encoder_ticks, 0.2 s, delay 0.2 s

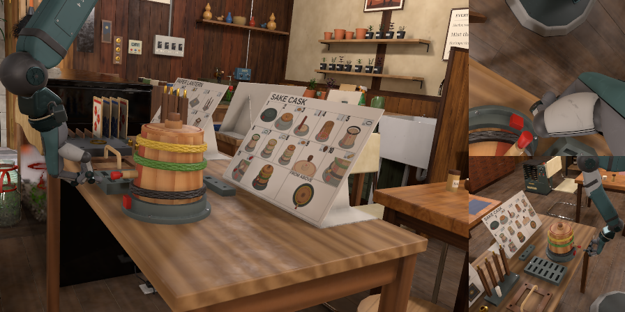R joints -41 79 134 -63 -148, 319 181 90, 85 31 -43, -49 14 -86, 0, tips 38 63 87, 16 58 127, 5 46 89. Torso joints 890. Base. Camera 360 -691 323, 26 94 -20, 96 -25 9
1587,2948,3570,1330,364,0,38,63,87,16,58,127,5,46,89,890,0,0,2048

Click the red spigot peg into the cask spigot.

1588,2947,3568,1333,363,0,23,46,82,17,48,125,6,44,74,890,0,0,2048
